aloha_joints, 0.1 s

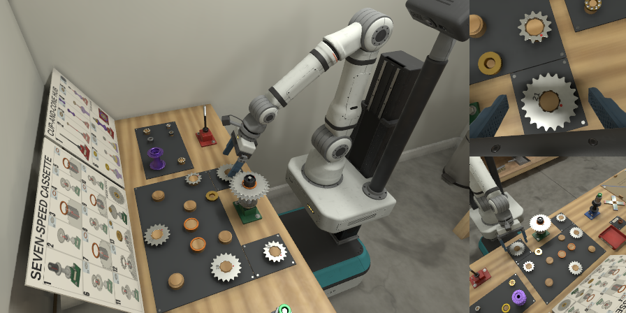R joints 1 -8 138 -11 24 -161, 451 -21 62, 45 -8 -89, -19 -98 0, 102. Torso joints 320. Camera 721 701 762, -28 -70 -66, -94 35 3
[0.011, -0.139, 2.401, -0.189, 0.422, -2.807, 0.93, 0.320]

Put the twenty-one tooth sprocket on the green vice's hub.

[0.010, -0.136, 2.405, -0.196, 0.414, -2.799, 0.93, 0.320]
